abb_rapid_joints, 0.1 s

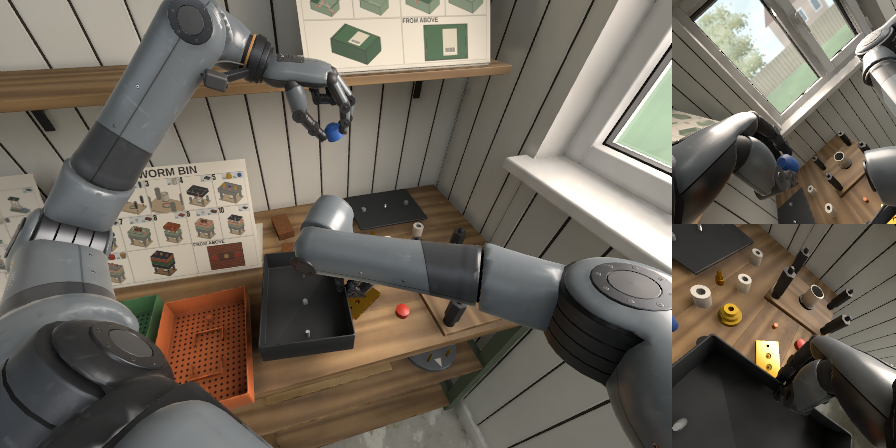R joints 89 1 -87 80 79 -92 147, 448 206 95, -23 24 -94, 59 -74 -33, 0, tips 17 38 123, 24 53 125, 6 53 124, -13 42 57. L joints 22 73 19 116 110 -75 -17, 518 278 426, 26 -30 -92, -53 75 -39, 21, tips 17 -26 123, 25 -63 124, 6 -63 124, -14 -43 57. Torso joints 707. Base. Head 30 42. Camera 122 43 619, 64 37 -67, 50 -87 0
T_ROB_R: MoveAbsJ [89.4,1.2,-86.6,79.6,78.6,-92.2,147.2], vmax, fine, tool0;
T_ROB_R: g_MoveTo 0.0;
T_ROB_R: Set_thumb [16.6,37.9,122.9];
T_ROB_R: Set_index [24.0,52.6,124.6];
T_ROB_R: Set_middle [5.6,52.8,123.9];
T_ROB_R: Set_ring [-13.5,42.3,57.1];
T_ROB_L: MoveAbsJ [21.6,72.6,19.3,115.9,110.0,-74.7,-16.9], vmax, fine, tool0;
T_ROB_L: g_MoveTo 20.9;
T_ROB_L: Set_thumb [17.0,-25.7,123.4];
T_ROB_L: Set_index [24.9,-62.8,124.2];
T_ROB_L: Set_middle [5.6,-63.5,124.3];
T_ROB_L: Set_ring [-13.6,-43.1,56.8];
Set_torso [707.1];
Set_base [0.0,0.0,0.0];
Set_head [29.9,42.0];

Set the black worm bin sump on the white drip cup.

T_ROB_R: MoveAbsJ [90.3,5.9,-81.8,77.2,84.7,-96.2,143.5], vmax, fine, tool0;
T_ROB_R: g_MoveTo 0.5;
T_ROB_R: Set_thumb [20.8,65.7,109.7];
T_ROB_R: Set_index [23.1,37.0,117.6];
T_ROB_R: Set_middle [5.6,39.9,116.7];
T_ROB_R: Set_ring [-13.3,41.5,57.5];
T_ROB_L: MoveAbsJ [12.5,69.2,28.8,119.5,105.4,-69.3,-12.1], vmax, fine, tool0;
T_ROB_L: g_MoveTo 6.3;
T_ROB_L: Set_thumb [19.6,-54.9,112.7];
T_ROB_L: Set_index [24.0,-47.2,118.4];
T_ROB_L: Set_middle [5.6,-49.5,118.0];
T_ROB_L: Set_ring [-13.4,-42.7,56.7];
